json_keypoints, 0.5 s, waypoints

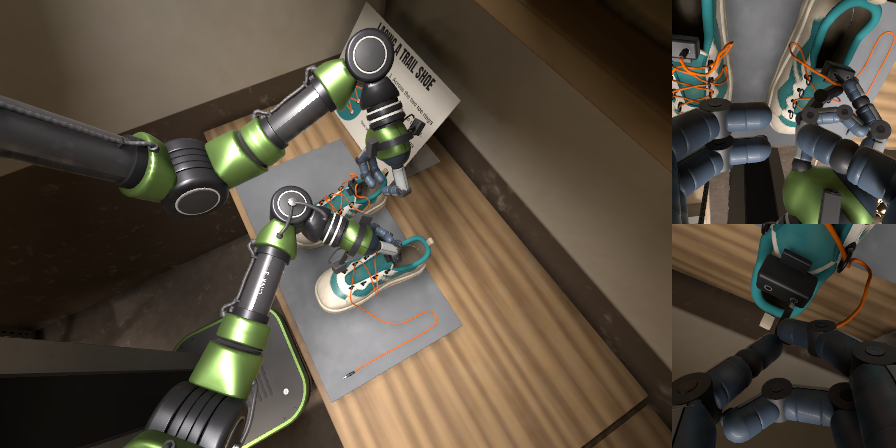R 577 22 182, 72 -17 -67, -18 89 -43, 0, tips 0 -9 146, 12 5 145, -12 -21 97. L 586 107 262, -11 -22 -97, 12 -97 21, 14, tips 0 16 129, 12 -16 131, -12 -15 131. Base. Camera 361 -136 800, 19 37 -91, 89 -45 0
{"right": {"points": [490.5, 42.4, 262.4, 579.3, 12.8, 186.6, 575.6, 30.5, 178.1], "thumb": [0.0, -9.4, 145.6], "index": [11.5, 4.6, 144.7], "middle": [-11.5, -21.5, 97.4]}, "left": {"points": [598.9, 133.2, 378.1, 588.3, 90.4, 265.2, 584.3, 123.8, 258.2], "thumb": [0.0, 16.3, 129.1], "index": [11.5, -15.7, 131.2], "middle": [-11.5, -14.8, 130.6]}, "base": [0.0, 0.0, 0.000]}

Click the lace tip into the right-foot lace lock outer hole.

{"right": {"points": [490.7, 42.2, 254.8, 579.4, 12.5, 179.0, 575.8, 30.2, 170.4], "thumb": [0.0, -3.1, 142.7], "index": [11.5, 2.1, 142.6], "middle": [-11.5, -22.0, 97.1]}, "left": {"points": [599.1, 133.0, 378.1, 588.5, 90.2, 265.1, 584.4, 123.8, 258.1], "thumb": [0.0, 16.3, 129.0], "index": [11.5, -15.8, 131.1], "middle": [-11.5, -14.4, 130.0]}, "base": [0.0, -0.1, 0.000]}
